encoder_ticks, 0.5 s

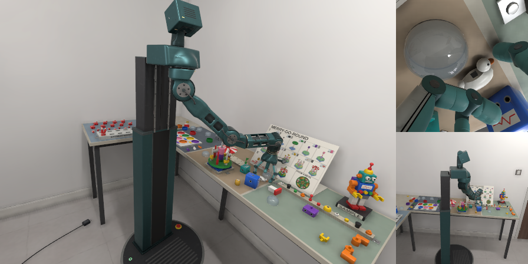R joints -53 43 52 20 -84 129, 377 416 813, 2 -30 -95, 27 -92 29, 65, tips 0 30 106, 40 23 153, -40 23 153. Torso joints 656. Base. Camera 752 -613 1391, -63 71 -32, 72 69 9
1441,2539,2639,2280,1097,3511,65,0,30,106,40,23,153,-40,23,153,656,0,0,2048

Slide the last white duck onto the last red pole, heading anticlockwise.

1441,2539,2639,2280,1097,3511,55,0,30,106,34,19,153,-34,19,153,656,0,0,2048
